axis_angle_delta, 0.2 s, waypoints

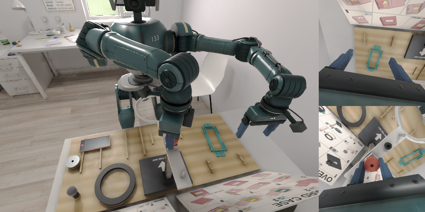R 578 9 307, 1 1 -100, -87 50 0, 36. L 566 328 223, -1 0 -100, -14 -99 0, 96. Base. Camera 815 -89 659, -72 18 -67, 23 97 1

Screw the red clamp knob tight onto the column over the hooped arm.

right position: 0.0 -0.1 -0.2; rotation: -0.01 0.00 1.00 18.9; gripper: 4.7
left position: 0.0 0.0 0.0
base: 0.1 0.0 -0.1
